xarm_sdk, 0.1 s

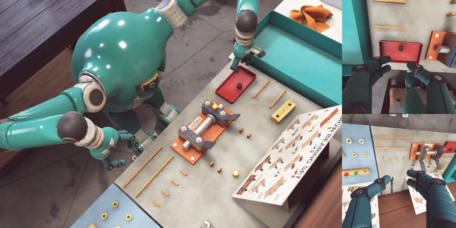R 390 -328 300, 22 28 -93, -8 96 27, 35, tips 0 -27 145, 12 25 146, -12 25 146. L 420 238 142, -1 0 -100, -2 -100 0, 34, tips 0 26 145, 12 -25 146, -12 -25 147. Base. Camera 816 -483 1209, -39 32 -86, 76 64 -11
right.set_servo_cartesian([390.3, -328.4, 300.2, 163.6, 13.4, -179.4])
right.set_gripper_position(233)
right.move_thumb(0.0, -26.8, 145.1)
right.move_index(11.5, 24.9, 146.2)
right.move_middle(-11.5, 24.9, 146.2)
left.set_servo_cartesian([419.5, 237.8, 142.0, -179.9, 0.3, -1.3])
left.set_gripper_position(228)
left.move_thumb(0.0, 25.8, 145.1)
left.move_index(11.5, -25.2, 146.2)
left.move_middle(-11.5, -25.1, 146.8)
base.move(0.0, 0.0, 0.0)

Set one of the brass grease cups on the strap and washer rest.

right.set_servo_cartesian([389.7, -322.7, 305.5, 160.0, 15.9, -177.8])
right.set_gripper_position(236)
right.move_thumb(0.0, -26.8, 145.2)
left.set_servo_cartesian([419.7, 237.8, 141.8, -179.9, 0.3, -1.3])
left.set_gripper_position(227)
left.move_thumb(0.0, 25.7, 145.0)
left.move_index(11.5, -25.1, 146.1)
left.move_middle(-11.5, -25.8, 146.5)
base.move(-0.1, 0.0, 0.0)
